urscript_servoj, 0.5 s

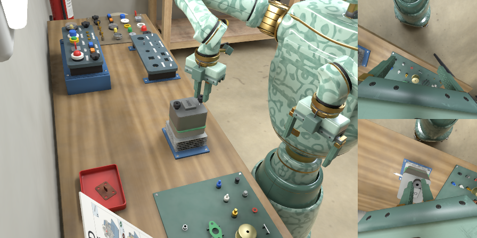R joints 118 47 -103 119 -109 102 -157, 414 -188 184, -1 0 -100, -27 96 0, 21. L joints 131 39 -110 132 136 -89 112, 340 138 198, 0 -1 -100, 0 100 -1, 110. Torso joints 320. Base. Camera 958 368 740, -49 -59 -65, -80 60 6
servoj([2.0516, 0.8122, -1.8023, 2.0802, -1.9058, 1.7870, -2.7410]) # right
rq_move(207) # right
servoj([2.2831, 0.6819, -1.9263, 2.3078, 2.3775, -1.5448, 1.9525]) # left
rq_move(0) # left
set_torso([0.320])
set_base([0.000, 0.000, 0.0000])

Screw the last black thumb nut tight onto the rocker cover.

servoj([2.0390, 0.8077, -1.8060, 2.0810, -1.9123, 1.7780, -2.7312]) # right
rq_move(254) # right
set_base([0.000, 0.000, -0.0002])
